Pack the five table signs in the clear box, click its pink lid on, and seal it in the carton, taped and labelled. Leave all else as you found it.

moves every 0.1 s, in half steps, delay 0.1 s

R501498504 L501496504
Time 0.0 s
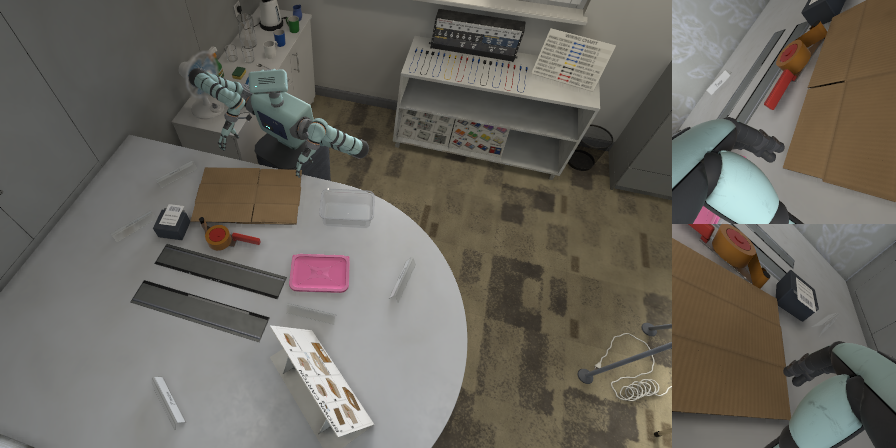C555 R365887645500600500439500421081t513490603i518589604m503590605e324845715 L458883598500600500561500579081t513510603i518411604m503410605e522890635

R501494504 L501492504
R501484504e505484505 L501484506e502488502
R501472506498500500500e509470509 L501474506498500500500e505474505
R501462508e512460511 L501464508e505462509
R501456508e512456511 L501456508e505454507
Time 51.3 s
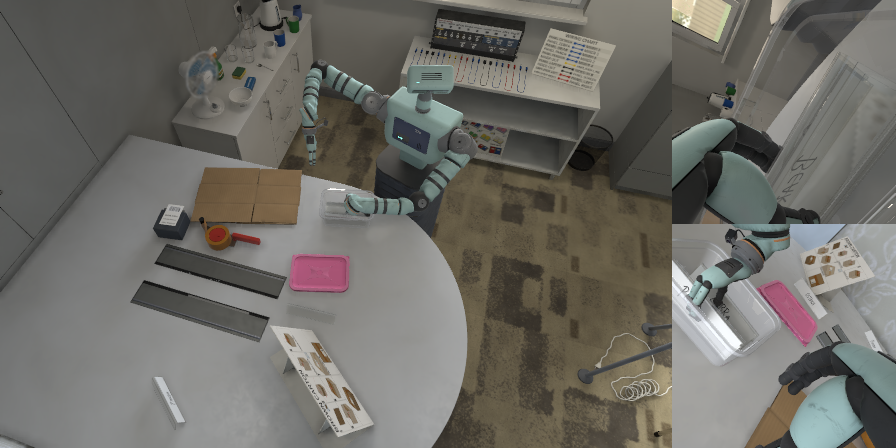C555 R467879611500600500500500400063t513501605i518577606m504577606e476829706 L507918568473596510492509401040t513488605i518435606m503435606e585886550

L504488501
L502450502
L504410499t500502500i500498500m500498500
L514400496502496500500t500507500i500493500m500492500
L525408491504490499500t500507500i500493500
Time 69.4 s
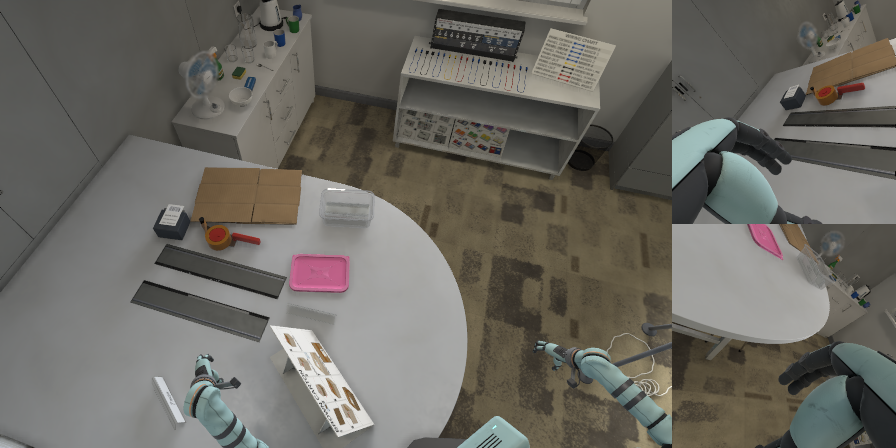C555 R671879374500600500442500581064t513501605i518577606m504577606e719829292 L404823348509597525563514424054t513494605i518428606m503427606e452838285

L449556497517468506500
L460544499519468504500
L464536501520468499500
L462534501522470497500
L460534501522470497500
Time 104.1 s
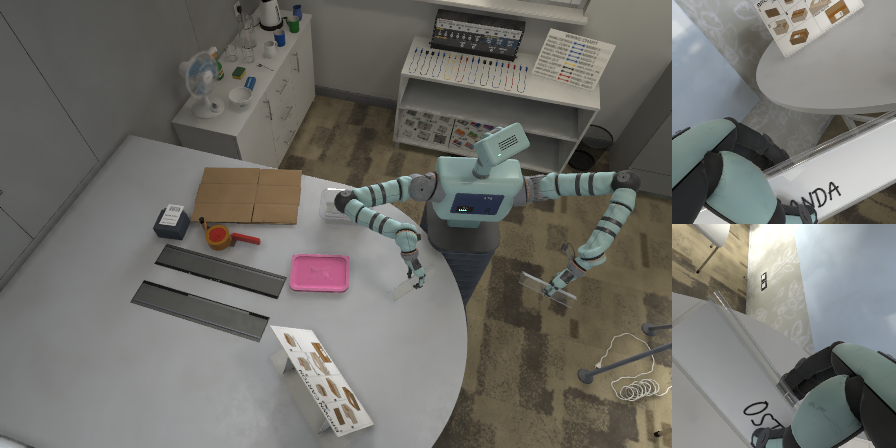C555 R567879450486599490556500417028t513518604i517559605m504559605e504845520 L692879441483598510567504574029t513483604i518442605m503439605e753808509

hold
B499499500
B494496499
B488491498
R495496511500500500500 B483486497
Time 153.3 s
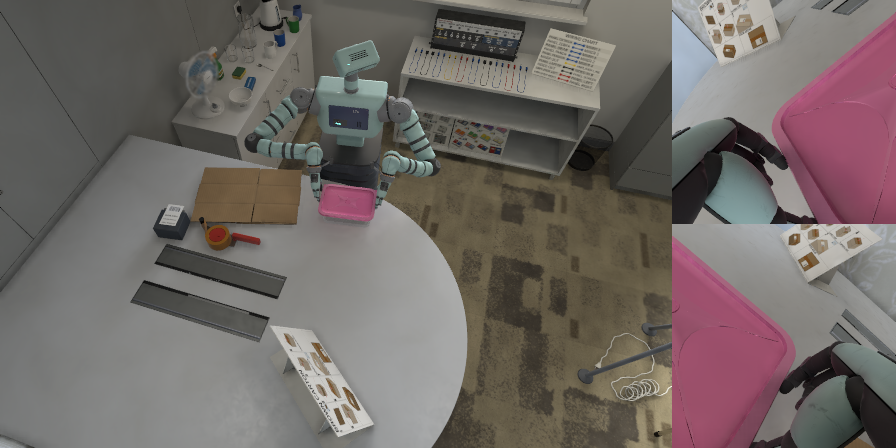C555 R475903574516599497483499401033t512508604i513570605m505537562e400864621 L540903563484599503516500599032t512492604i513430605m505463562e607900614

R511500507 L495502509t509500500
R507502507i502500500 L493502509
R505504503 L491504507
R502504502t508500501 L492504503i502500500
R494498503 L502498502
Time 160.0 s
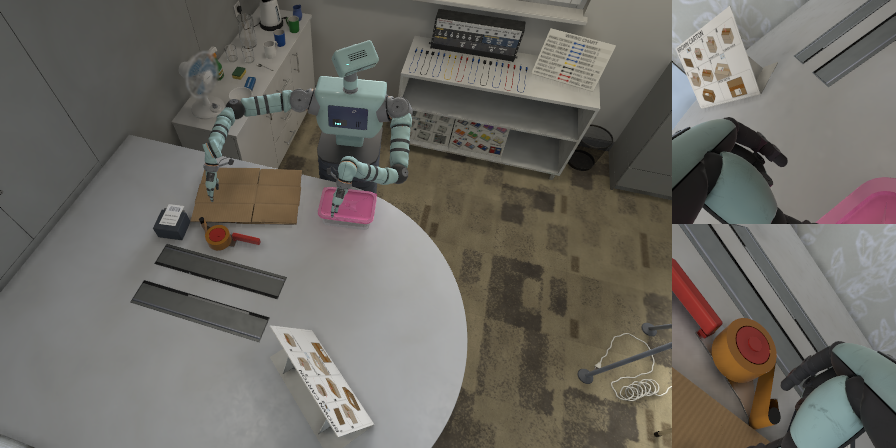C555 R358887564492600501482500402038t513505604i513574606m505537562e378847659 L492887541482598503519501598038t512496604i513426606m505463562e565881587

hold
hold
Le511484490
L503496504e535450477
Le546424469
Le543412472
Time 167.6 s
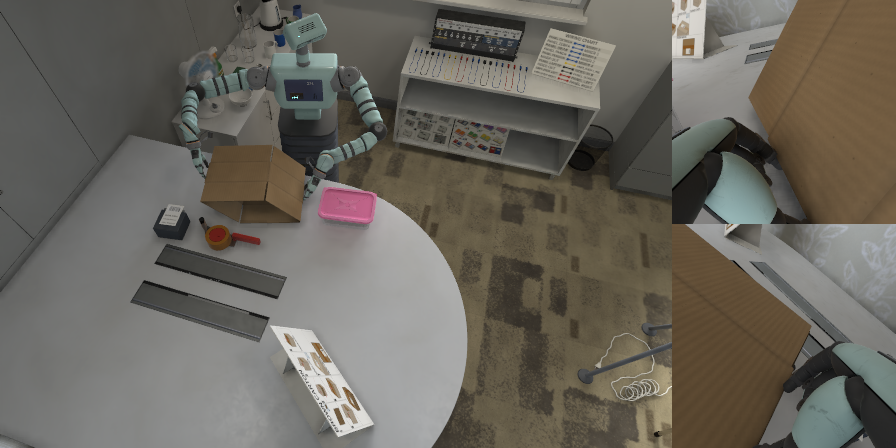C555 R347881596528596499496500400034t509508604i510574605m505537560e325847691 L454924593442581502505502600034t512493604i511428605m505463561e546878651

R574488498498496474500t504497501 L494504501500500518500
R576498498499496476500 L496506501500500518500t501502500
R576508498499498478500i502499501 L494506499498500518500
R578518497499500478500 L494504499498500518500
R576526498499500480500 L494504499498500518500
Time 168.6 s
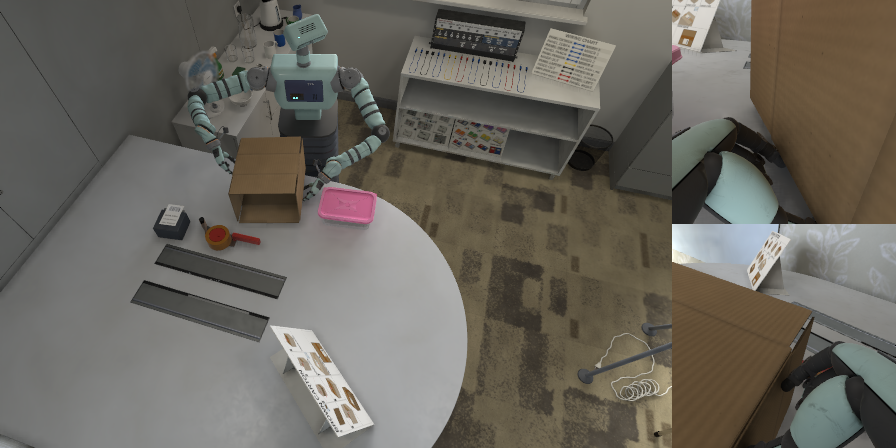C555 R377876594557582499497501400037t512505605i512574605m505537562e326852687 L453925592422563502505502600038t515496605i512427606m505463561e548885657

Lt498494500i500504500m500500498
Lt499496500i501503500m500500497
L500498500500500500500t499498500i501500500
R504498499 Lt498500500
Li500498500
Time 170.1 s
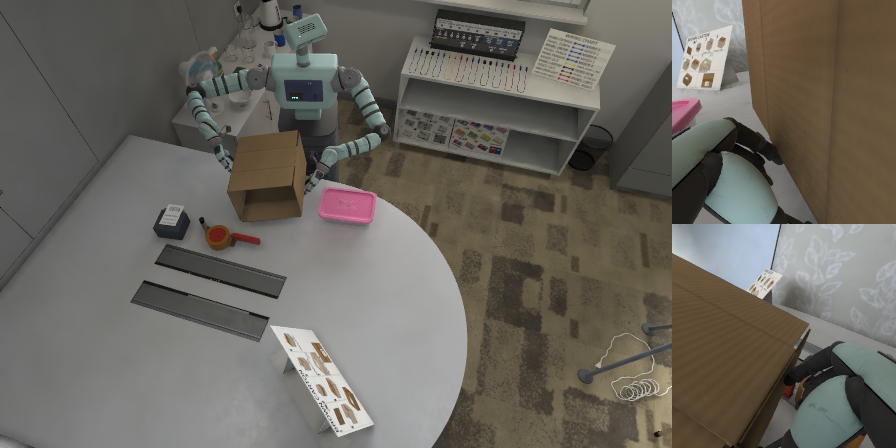C555 R375878598554581475497473404047t513499605i512581605m505537562e322852699 L456914596439577482501523597045t512500605i512421606m505464562e551887659

R500508512471502506500t501515500i501483501m500500497 L508454513473492479500i502499500e497494496
R502508514471502506500t500498500i500501500m500500501 L506454513471492480500i502499499
R504508516471502506500t499493499i500508499m500500502 L504454514472494484500
R504508514471504508500i500512498 L502454514470496488500
R504508512471506508500i501507498 L498454512466496490500
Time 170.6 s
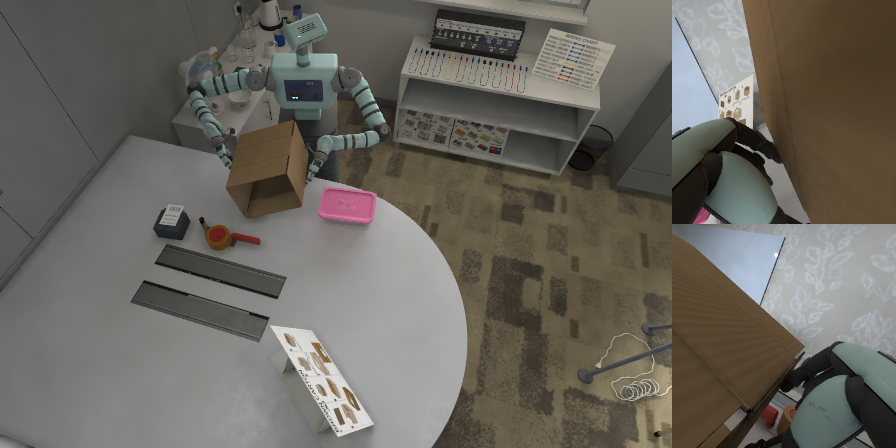C555 R375880600550574455497449414039t513504605i512575606m505537562e321859706 L459904598454580461501545589045t513501605i513421605m505464562e550887659

R504508512469508510500i501504499 L496454513465494493500i501499500
R503510510469510512500 L494454513465496495500e488512502
R505510509471510512500i501500501 L493454511463496497500e490508499
R505516507472512514500i501499501 L491456511464496499500e488508498
R506524499467514513500i501497501 L487466506469496496500e481512496
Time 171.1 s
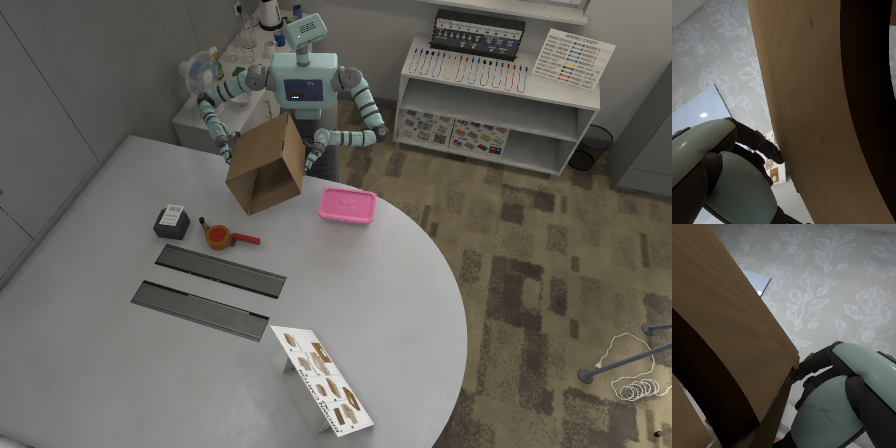C555 R375881604541564435498429429047t512500604i513583605m505537563e326881714 L458889601461564434502572569045t513501605i512423605m505464562e548890659

R505530489465514513500i500497501 L480478499477494497500i501498501e475514495
R494496487496502501500 L500514486508498501500e500500502
R492496489496502501500i499498500 Le505502503
Li501501500
L499496504498496500500t502498500i500502500
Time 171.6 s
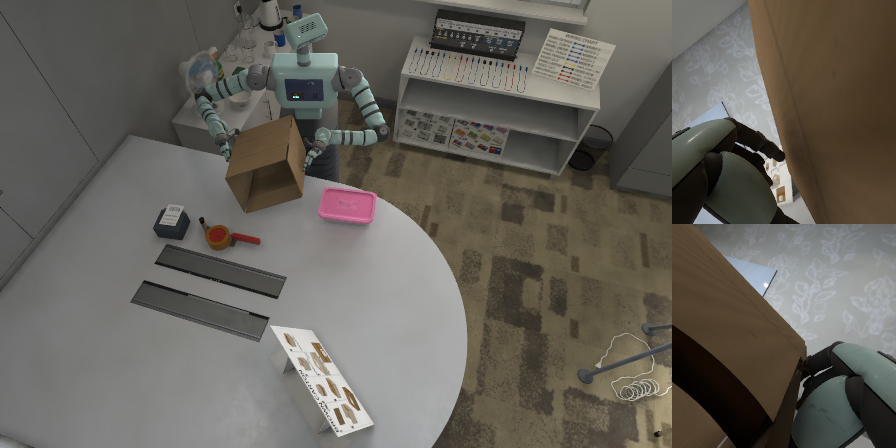C555 R375882603543567439498433426045t512500604i512578606m505537563e325878713 L457889599460562432503575567047t511501604i513420606m505464562e548889659

Ri501501500
Li499501500
L505496503t504499500
hold
hold
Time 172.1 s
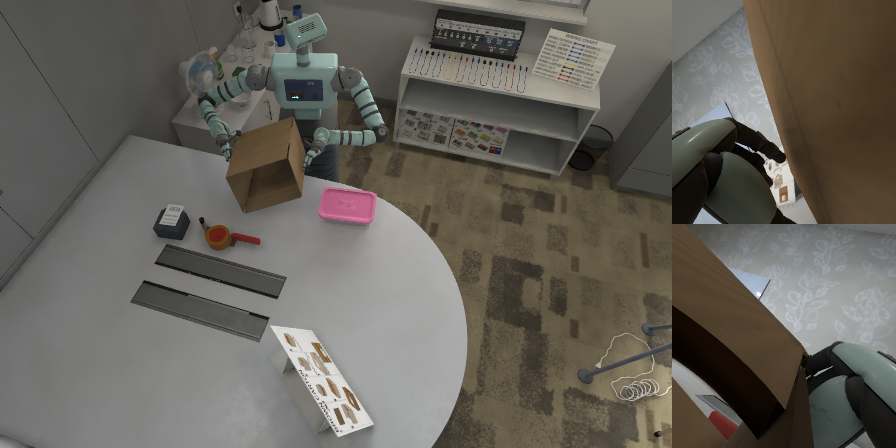C555 R375881604542564435497430429045t512500604i513578606m505537563e326881714 L457888601461561431502575566045t511500604i513421606m505464562e548889659

Lt504498501
Ri501501499
Ri501502499 Lt505498501
hold
Ri501502500
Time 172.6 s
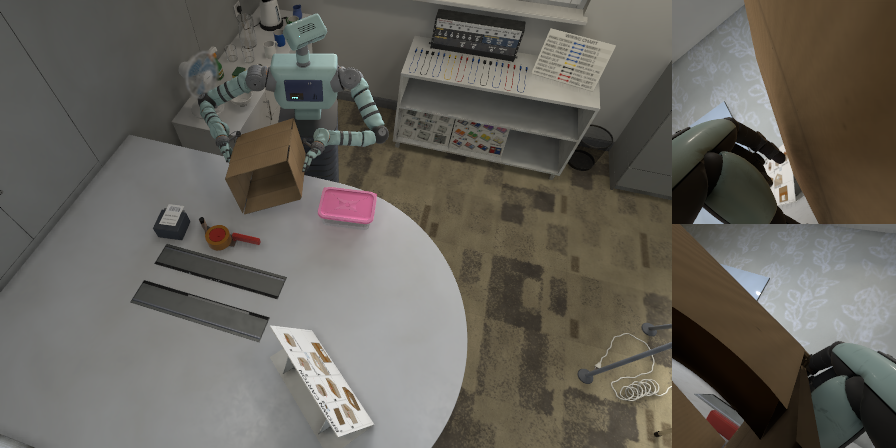C555 R375881604542564435497430429045t512500604i513578605m505537563e326881714 L457888600461561431502575566045t512500605i513421606m505464562e548889659

hold
R502498500500500500500 Lt504499500
R502494500506496497500 L500500502502500502500
R500492500511494492500 L500504500505502503500
R500490502513494492500 L500506500506502503500
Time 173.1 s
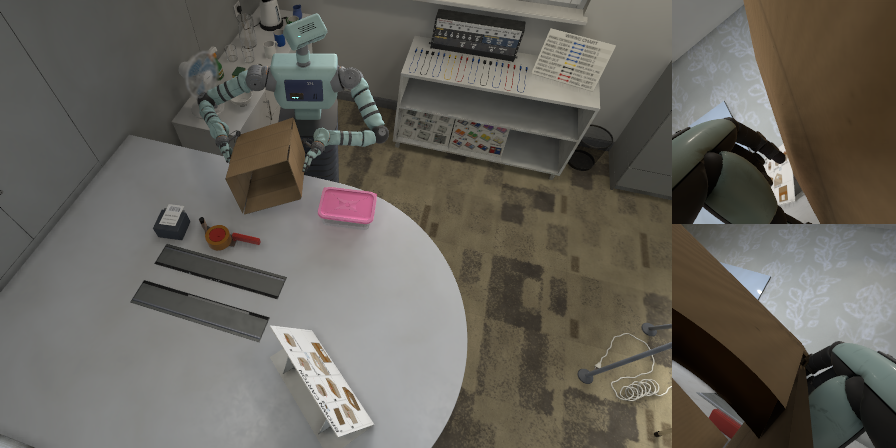C555 R375881604543565438497432427045t512500604i513579605m505537563e325878713 L457888600460562432502575566045t513500605i513421606m505464562e548890659

R500490502515494492500 L502506502506502501500t503498500
R500490502515494494500i500499501 L502510500506502503500
R500492502515494494500 L500514498511502505500t501499500
R498492500518496496500 L497518496515504504500t498500500
R498492498518496496500 L497522494517504506500t497501500
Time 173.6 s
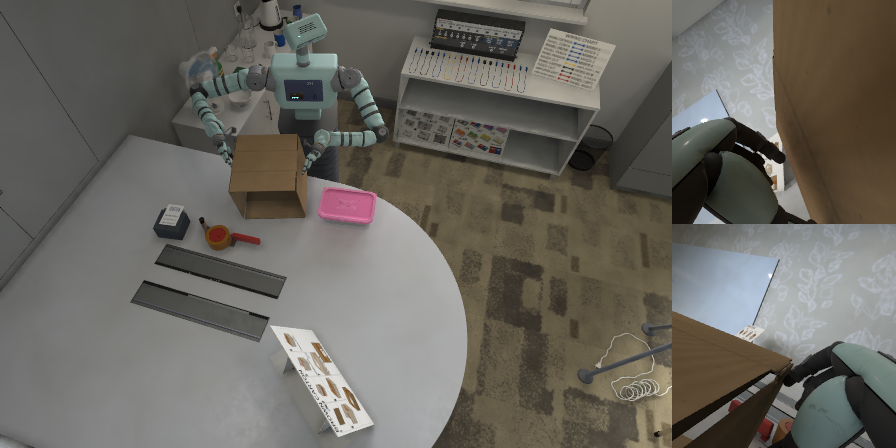C555 R375880604551570450496444418045t512500604i513579606m505537563e321862710 L456892599457565438501570572044t516499605i513421606m505464562e548890660

R500494498516496496500 L497528494519504506500
R496492499516498498500t501500500 L495530495521506507500e499492496
R494492501516500498500 L493530493521506509500t501501500e499490494
R492492501514500498500i501499499 L493528493519504509500t503501500e497494494
R494494501512500500500 L491528495519504509500
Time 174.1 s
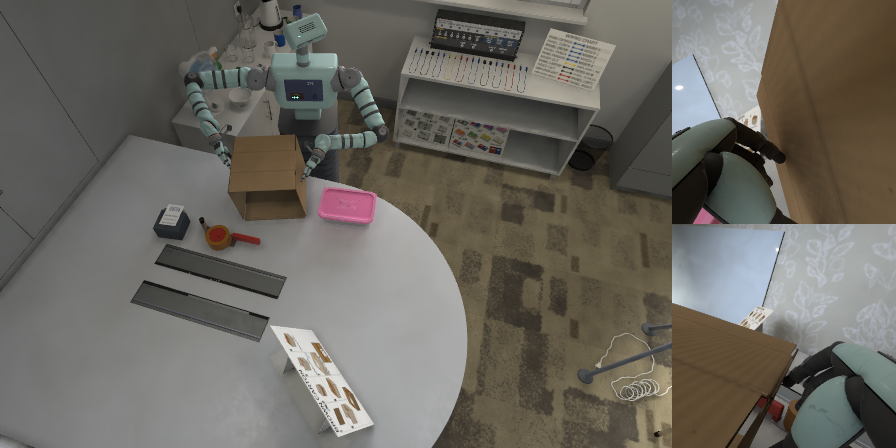C555 R373879603555575463496457410045t511500604i512579606m505537563e321842706 L454900597450573453501555583044t510499604i513421606m505464562e548888659

R496494501512500500500t503500500 L491526493521504509500t504501500
R496494501512500498500 L491526493521504509500t505501500
R496494501510500499500t504501500 L491526493519506509500
R498496500510500501500 L491526493519506509500t504501500
R500496500510500499500t505501501 L493522493517504510500
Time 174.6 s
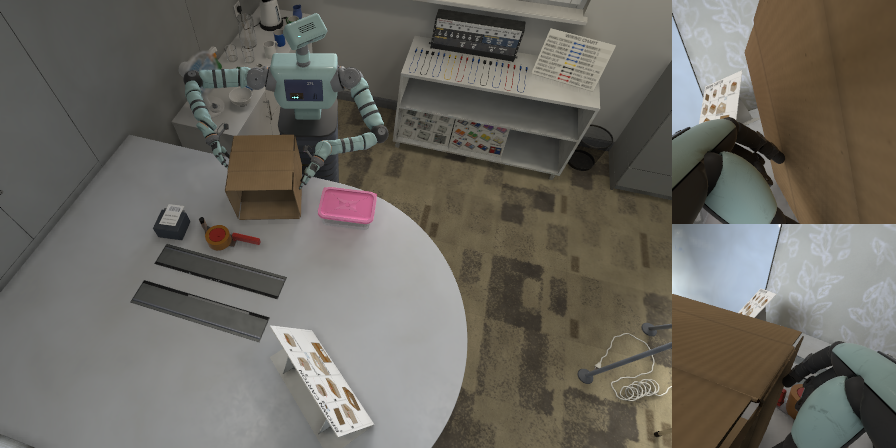C555 R371879603555578472496469405045t511499604i513578605m505537563e321840705 L451910595441576472502536593045t513500604i512421606m505464562e547887657

R500496500 L497510496511502505500
Ri499501501 L500500502
Li501500499
R503496504
Rt503502500 Lt501500500
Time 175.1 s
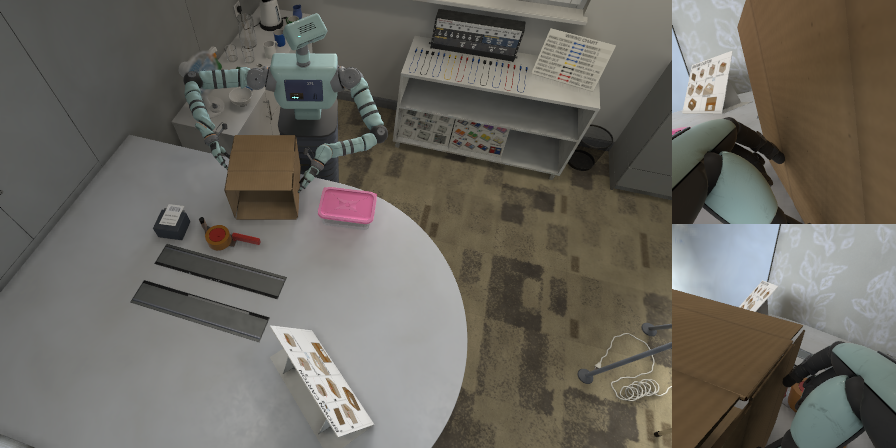C555 R370878602556579475496472404046t513499605i512579606m505537563e321841704 L450912595438576478502530596046t514501604i513421605m505464562e546886656

Re498522500
Re496542503
Rt502501500e496554501
Re500566500 Li500501501
Re504574497 L502498502t500499500
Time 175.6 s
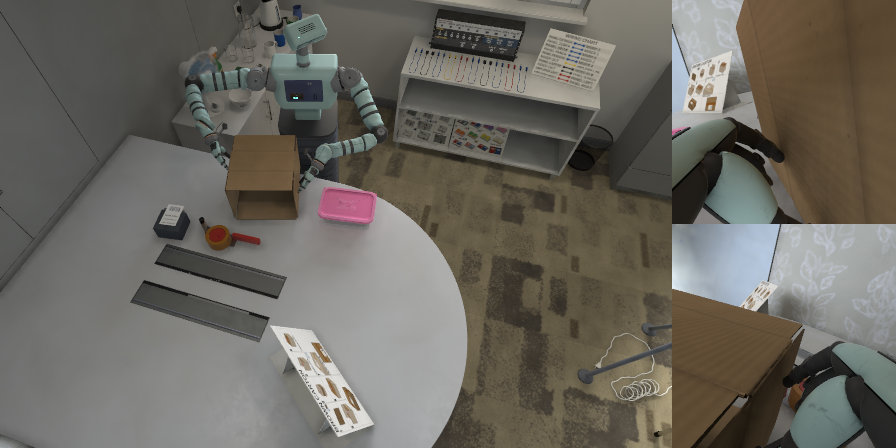C555 R370878603556579475497472404045t514500605i512579606m505537563e321848705 L450912595438576478502529596046t514501604i513421604m505464562e546887656

Re509582495
Rt501501500e513580492
Lt500499500
Re505516493 Lt500499500
L502496502t500498500
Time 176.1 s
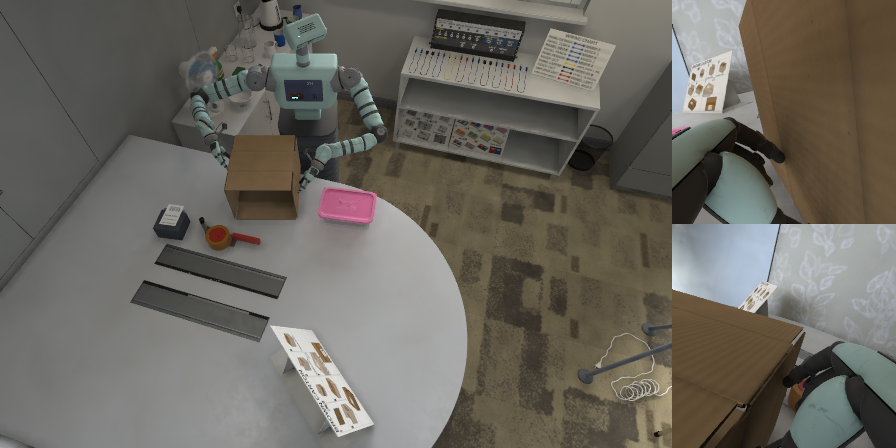C555 R370878603556579475496472404045t513500604i512579606m505537563e323866704 L450912595438576478502530596045t513500604i513421605m505464562e546886656

Lt500499500i501501500
Lt499500500
R504498501494498499500t501501500 L507494507496498501500
R506502497483492494500 L516486514488494498500t499501500
R506504497473490492500 L523476521481494494500t500501500
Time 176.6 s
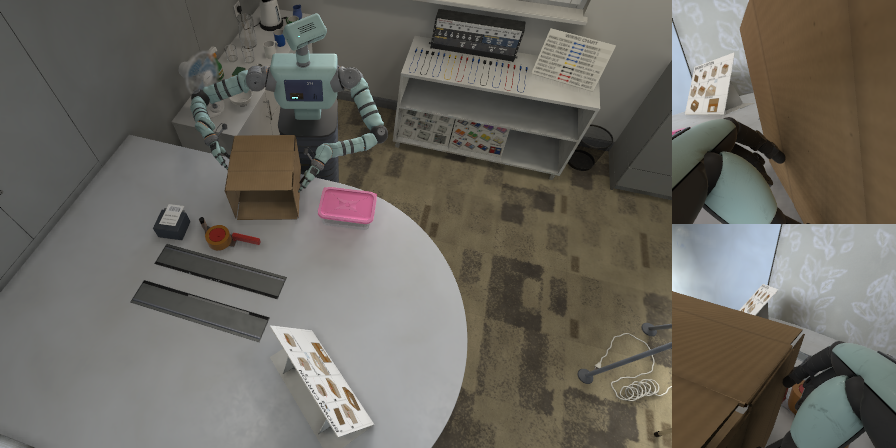C555 R370879602558576472499466406045t513500604i512579606m505537563e324870704 L452911596439575473500533594044t512499604i513422605m505464562e547888658

R505506503469492494500 L519466524475494493500e514510516
R505508509467496496500 L513460524471494492500
R506508513467498496500 L510456527469494492500
R504510516467500498500 L507456525469494492500i499500500
R504510516470500500500t499499500 L505454522468494490500
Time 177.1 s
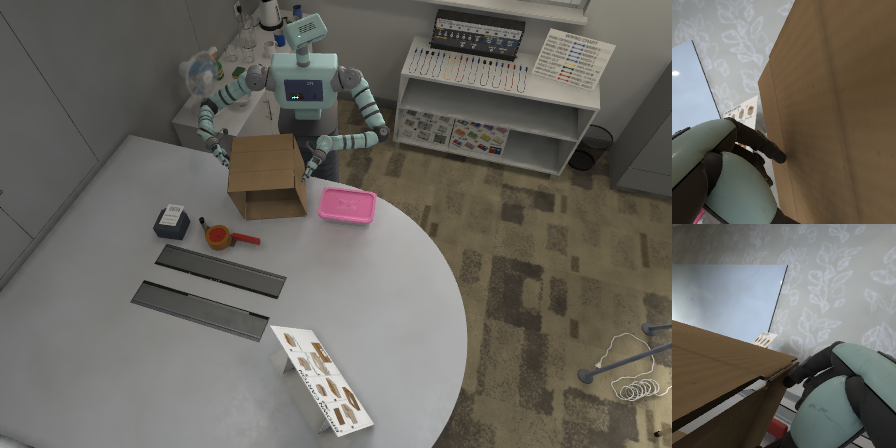C555 R371881603562562453501439421044t514501604i512579606m505537563e331890711 L455900602447569450499558582044t512500604i513422605m505464562e550892663

R504508514472502502500i501500499 L503454520468492490500i499499500e490512503
R506508511472504504500 L500454518470488488500e482512498
R505508509475506505500 L496454519472486488500e473514496
R505508509478508505500i501500500 L492456517474486489500e469512494
R505506507483510508500 L489464512479488491500
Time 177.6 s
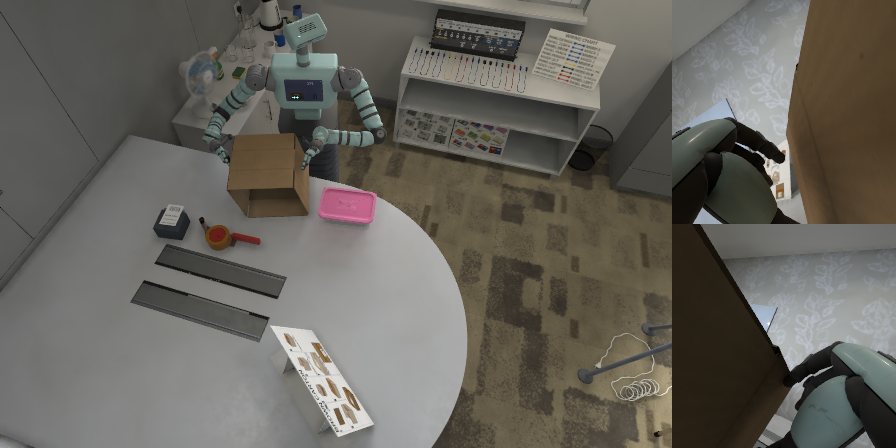C555 R371884605558551436500422438045t513500604i513579605m505537563e343905716 L455888605462558428499578563045t512500604i512421605m505464562e544895662

R507502505489512512500 L491476507485492494500
R507498505494516513500 L493488505492496497500
R509496505498518512500 L492494503
R510496503500516512500i501499501 L490498501500500500500t503500501
R510496503500514512500 L488500502t504499501
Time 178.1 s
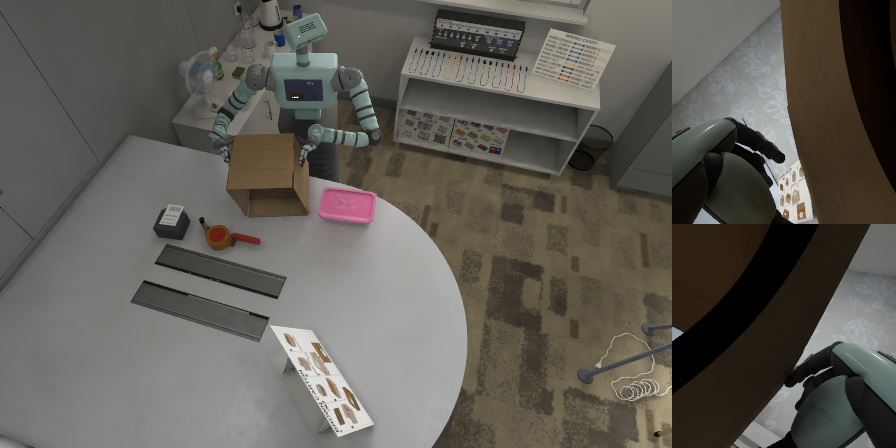C555 R372885606543552426500418442045t513500604i511580605m505537563e345907718 L452884606466553422500582557046t509501604i512421605m505464562e541896661

R510496503499512510500i503498501 L486500502t506499501
R512496502 L480500501t509499501
R512496500 L478500499t511500501
R508498501i505495501 Lt514501501
Ri506494502 Lt516502501
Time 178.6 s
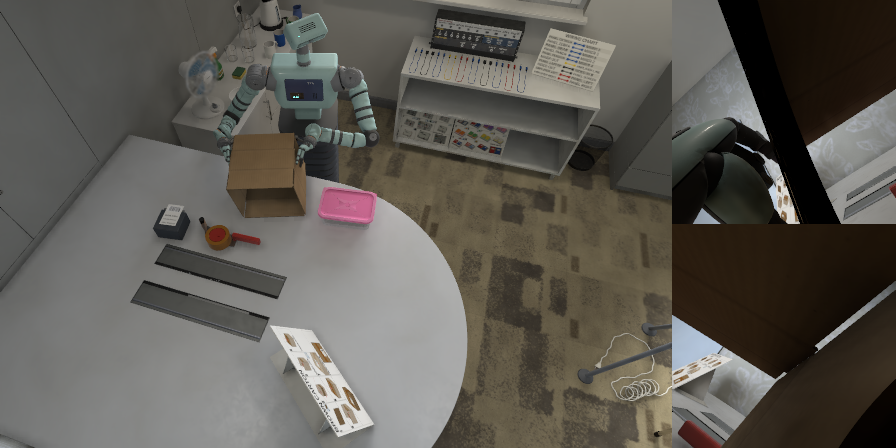C555 R373884606534553423499418443047t513500604i509583604m505537563e351912718 L449884606467554423501582557043t503498604i512421605m505464562e536897660

R506498501500498502500i507492502 Lt518502501i501501500
L494502501t519502500
Ri508491502 Lt521502500
R506494499i508490502 L492498499t522502500i501501500
R499484496i508490502 L485486496t523502501
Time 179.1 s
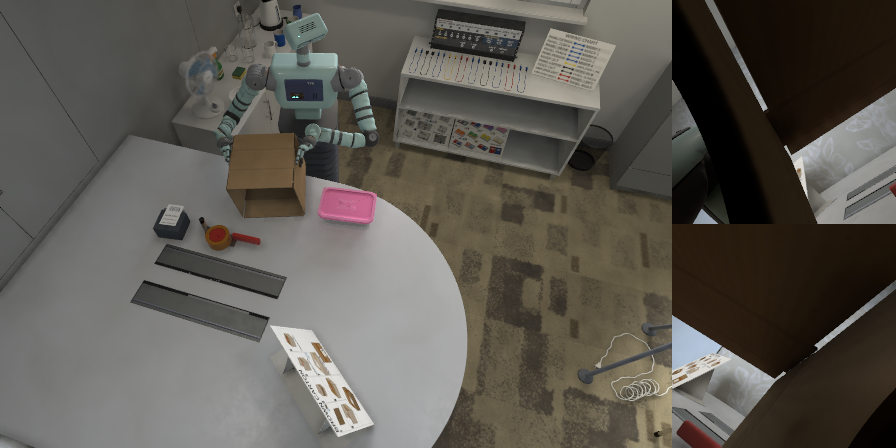C555 R372884605534553423499418443046t513500604i511582604m505537563e351912717 L449884606467554423501582557044t505499604i512421605m505464562e536897660

R490482489i507490502 L474482487t522502500i502501501e473492481
R477488481i506491502 L461488479e463490477
R470496476 L454496476i504500501e457492480
R470498476t507504501 L455498478i505500501e455492484
R477500481t508505502 L461502483t512500500e464492487
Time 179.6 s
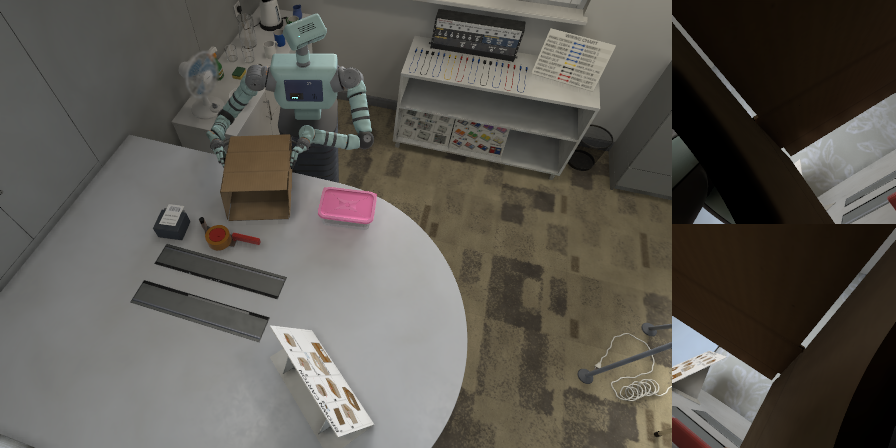C555 R363882600534554423500418443047t507497603i513577606m505537563e344906714 L440882600467554422500582557045t515500604i510422605m505464562e527895655

R492510489t509505502 L477512493i506500500
R503514495t510505502i505494501 L488512500
Rt511504501 L492506501t507500500i505499500
Lt500495500i502505501m500500499
Rt512502500 Lt498495500i501507501m500500497
